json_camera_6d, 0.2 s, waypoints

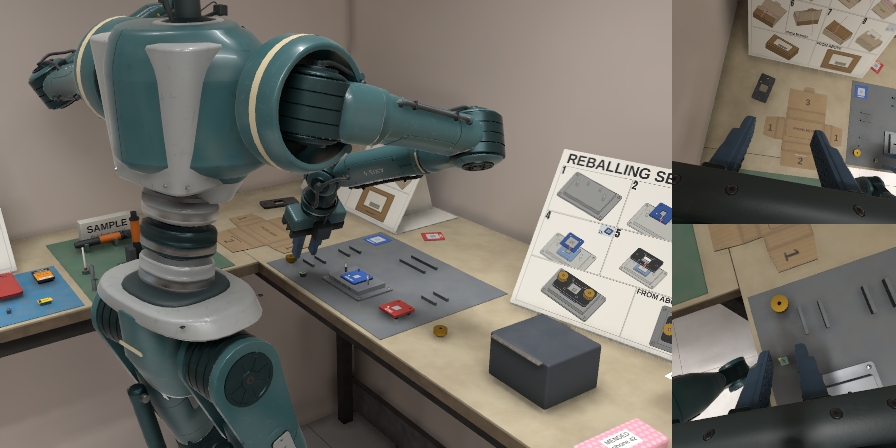R -62 51 1507, -22 67 71, 88 -18 44, 25. L -245 -322 1710, 45 71 54, 51 29 -81, 60. Base. Camera 638, -2 -93 -35
{"right": {"position": [-0.062, 0.051, 1.507], "rotation": [-0.422, -0.722, 0.549, 0.879, -0.179, 0.441], "gripper": 0.025}, "left": {"position": [-0.245, -0.322, 1.710], "rotation": [0.731, -0.642, 0.233, 0.515, 0.293, -0.806], "gripper": 0.060}, "base": [0.000, 0.000, 0.000]}

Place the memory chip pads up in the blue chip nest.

{"right": {"position": [-0.066, 0.050, 1.510], "rotation": [-0.477, -0.711, 0.517, 0.844, -0.207, 0.495], "gripper": 0.025}, "left": {"position": [-0.245, -0.321, 1.710], "rotation": [0.731, -0.642, 0.233, 0.514, 0.292, -0.806], "gripper": 0.060}, "base": [0.000, 0.000, 0.000]}
